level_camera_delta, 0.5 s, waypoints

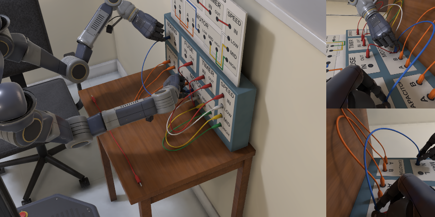R 44 1047 1197, 64 64 43, -42 -17 89, 0, tips 17 37 124, 17 53 126, 6 43 69, -10 41 61, -21 40 55. L -36 922 1382, 69 65 31, -41 0 91, 0, tips 18 -37 124, 17 -54 126, 7 -45 63, -10 -42 56, -22 -42 51. Base. Camera 1120, -2 69 73, 100 3 0

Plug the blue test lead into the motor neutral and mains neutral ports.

R513499503500501499500t501521492i504478491m500500495r500501496l500500497 L507500505501499499500t499480492i504521491m500500500r500501500l500500500 B500500500
